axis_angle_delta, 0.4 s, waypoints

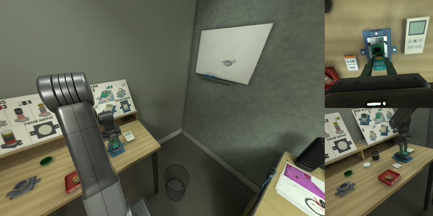R 526 -104 60, 1 0 -100, -2 -100 0, 35. Camera -96 -54 659, 69 -52 -51, -60 -80 0

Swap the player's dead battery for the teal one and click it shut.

position: 0.0 0.1 -0.8; rotation: -0.53 0.50 0.69 0.6; gripper: 2.4
